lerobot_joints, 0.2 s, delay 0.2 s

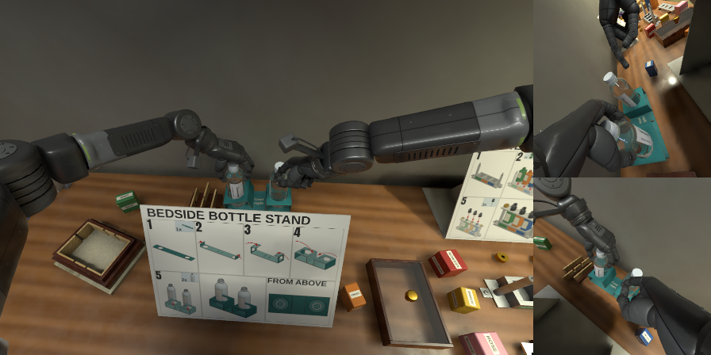R joints 105 37 -122 117 68 -41 92, 410 -57 199, -28 33 -90, 96 14 -24, 0, tips 33 78 95, 29 110 122, 6 40 64, -9 37 58, -22 37 55. L joints 79 30 -97 72 112 -47 -49, 533 79 128, 0 0 -100, -21 98 0, 47, tips 15 -13 124, 24 -74 126, 7 -76 126, -10 -43 56, -22 -42 51. Torso joints 384. Base. Camera 71 -2 672, 64 -2 -77, -2 -100 0
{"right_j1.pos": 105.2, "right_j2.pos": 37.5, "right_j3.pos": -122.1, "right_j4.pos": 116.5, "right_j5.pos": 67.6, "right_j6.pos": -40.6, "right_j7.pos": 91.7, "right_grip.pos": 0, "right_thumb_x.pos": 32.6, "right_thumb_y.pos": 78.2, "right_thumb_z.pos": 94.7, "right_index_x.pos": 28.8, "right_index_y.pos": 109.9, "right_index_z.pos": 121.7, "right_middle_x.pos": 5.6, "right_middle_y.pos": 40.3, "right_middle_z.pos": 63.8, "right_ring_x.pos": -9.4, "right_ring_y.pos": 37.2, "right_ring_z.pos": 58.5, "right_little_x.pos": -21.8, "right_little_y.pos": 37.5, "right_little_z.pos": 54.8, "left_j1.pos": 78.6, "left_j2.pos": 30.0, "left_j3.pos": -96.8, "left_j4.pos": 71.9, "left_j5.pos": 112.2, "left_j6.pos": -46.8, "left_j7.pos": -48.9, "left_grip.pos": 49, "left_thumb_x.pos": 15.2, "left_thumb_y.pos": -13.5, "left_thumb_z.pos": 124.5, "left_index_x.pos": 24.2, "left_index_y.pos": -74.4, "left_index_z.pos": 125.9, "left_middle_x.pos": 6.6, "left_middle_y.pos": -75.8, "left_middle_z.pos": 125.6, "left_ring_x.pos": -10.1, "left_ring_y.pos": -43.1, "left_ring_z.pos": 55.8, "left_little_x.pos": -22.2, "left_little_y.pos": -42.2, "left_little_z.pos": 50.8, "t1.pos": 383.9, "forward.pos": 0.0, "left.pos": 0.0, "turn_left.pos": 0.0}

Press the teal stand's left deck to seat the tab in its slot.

{"right_j1.pos": 96.7, "right_j2.pos": 27.7, "right_j3.pos": -117.1, "right_j4.pos": 110.6, "right_j5.pos": 63.5, "right_j6.pos": -47.9, "right_j7.pos": 116.3, "right_grip.pos": 0, "right_thumb_x.pos": 32.6, "right_thumb_y.pos": 78.1, "right_thumb_z.pos": 94.6, "right_index_x.pos": 28.8, "right_index_y.pos": 109.9, "right_index_z.pos": 121.7, "right_middle_x.pos": 5.5, "right_middle_y.pos": 39.6, "right_middle_z.pos": 64.4, "right_ring_x.pos": -9.5, "right_ring_y.pos": 37.2, "right_ring_z.pos": 58.4, "right_little_x.pos": -21.7, "right_little_y.pos": 36.8, "right_little_z.pos": 55.1, "left_j1.pos": 78.6, "left_j2.pos": 29.8, "left_j3.pos": -96.8, "left_j4.pos": 72.0, "left_j5.pos": 111.9, "left_j6.pos": -46.5, "left_j7.pos": -48.5, "left_grip.pos": 33, "left_thumb_x.pos": 16.7, "left_thumb_y.pos": -33.5, "left_thumb_z.pos": 121.4, "left_index_x.pos": 22.6, "left_index_y.pos": -64.2, "left_index_z.pos": 123.5, "left_middle_x.pos": 6.1, "left_middle_y.pos": -65.9, "left_middle_z.pos": 123.2, "left_ring_x.pos": -10.4, "left_ring_y.pos": -42.4, "left_ring_z.pos": 56.0, "left_little_x.pos": -21.8, "left_little_y.pos": -42.3, "left_little_z.pos": 50.8, "t1.pos": 383.5, "forward.pos": 0.0, "left.pos": 0.0, "turn_left.pos": 0.0}
